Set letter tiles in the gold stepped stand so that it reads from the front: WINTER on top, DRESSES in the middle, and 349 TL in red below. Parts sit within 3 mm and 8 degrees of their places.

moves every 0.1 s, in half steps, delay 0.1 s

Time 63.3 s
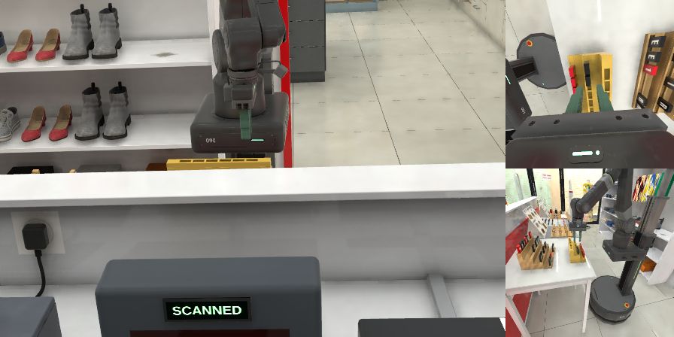C523 R485643648500600499490499400026e488516708

R517466440502502500500
R524500423
R526526411500502500500
R526542407
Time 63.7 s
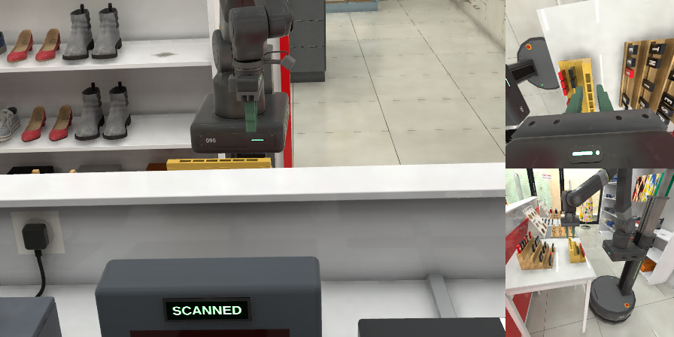C523 R489638634500600500489500401026e489518706

R526550409498502500500
R526556413
R526558415498502500500
R524560421
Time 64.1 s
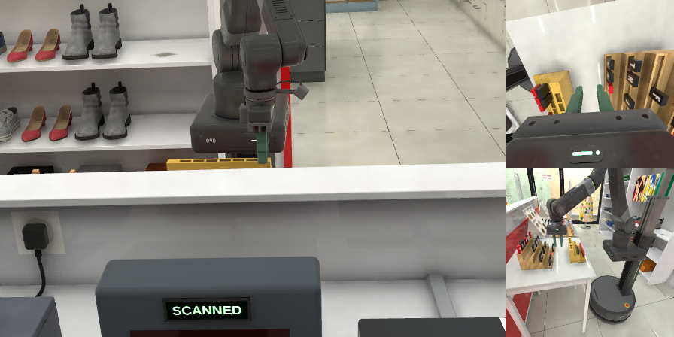C523 R494649614500600500488500401026e494528686

R520560430
R513556450
R506550478
R502534496
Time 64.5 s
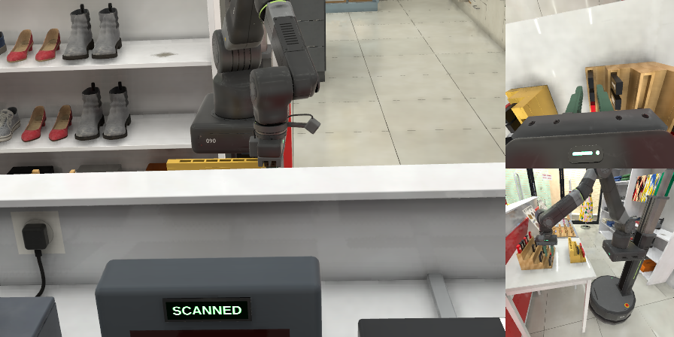C523 R498662600500600500487500401026e497541671

R500514502500502500500
R498502502
hold
hold
hold
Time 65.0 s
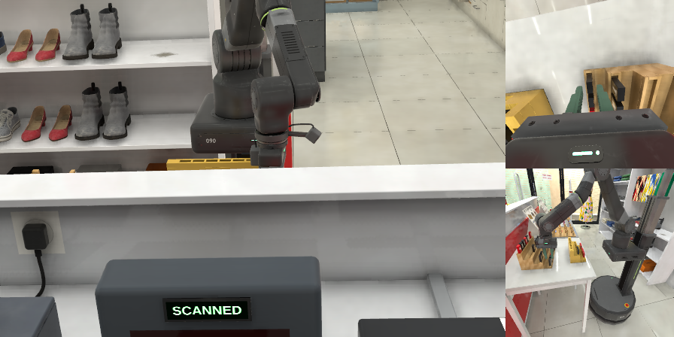C523 R498665600500600500486500401026e498544668

R500512502
R500528502
R498534502
R498530502
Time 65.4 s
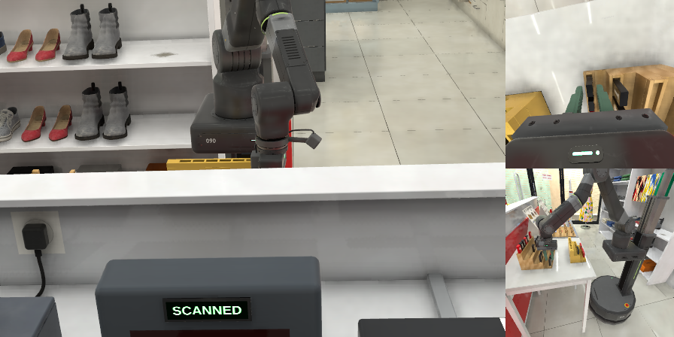C523 R498669600500600500486500401026e499545667

R498518502498498498500
hold
R500498502
R500498502500500500481
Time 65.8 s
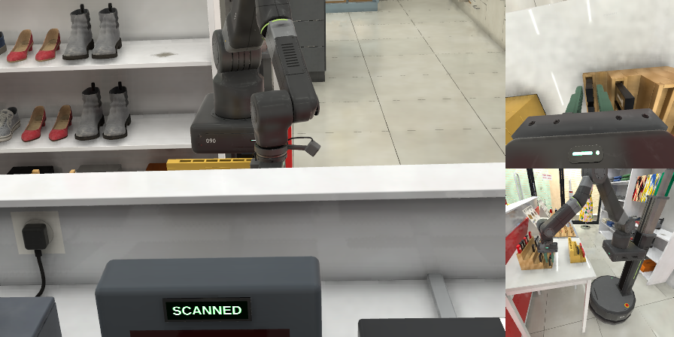C523 R498673600500600500487500401026e499547665

hold
hold
hold
hold
hold
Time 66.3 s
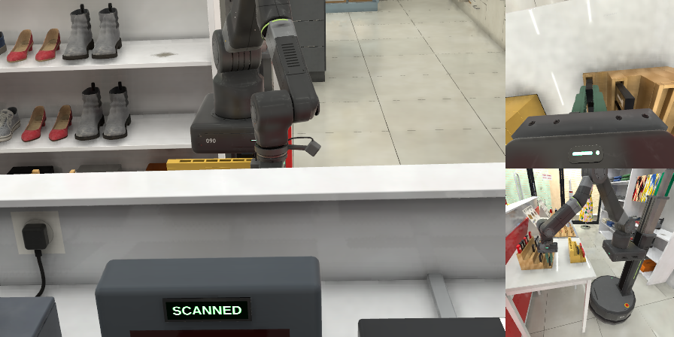C523 R498673600500600500487500401011e499548665

R500496502
R500480502500500500504
R498460504
R494434510
R490416522
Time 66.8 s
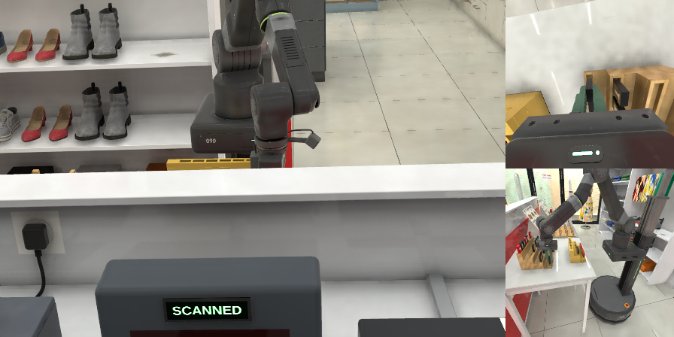C523 R498667601500600500487500401011e498545667

R481412542
R473422561500498500500
R466436577
R462446585
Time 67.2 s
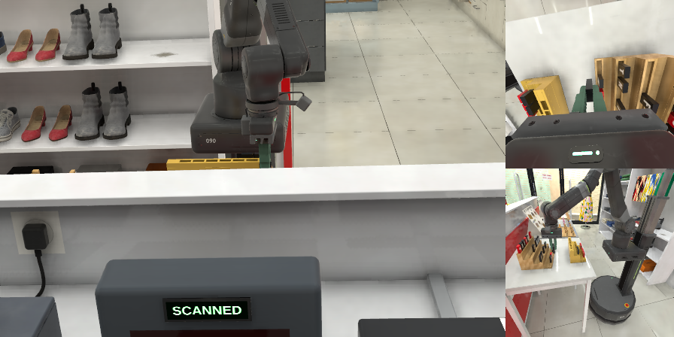C523 R493650610500600499488499401011e494533680

R460456589502498500500
R458462591
R458468593
R458476595500498502500
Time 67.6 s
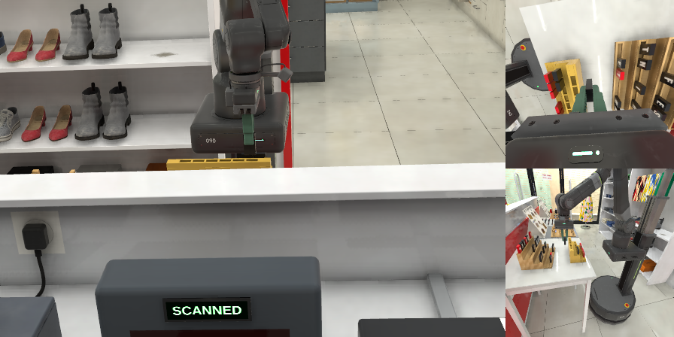C523 R485641630501600500489500401011e489521697

R462492589
R466510577502498500500
R477536554502498500500
R485556532
